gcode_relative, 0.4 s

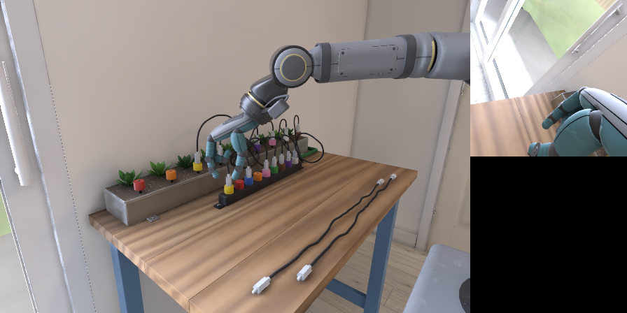R 486 25 171, -3 6 -100, 87 50 0, 13, tips 13 22 105, 13 57 105, 5 37 63. Base. Camera 144 366 354, 65 -70 -30, -73 -68 -1

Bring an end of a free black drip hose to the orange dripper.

G91 G1 X-33.2 Y-1.3 Z-27.6 A11.2 B6.5 C-9.4 S12.8
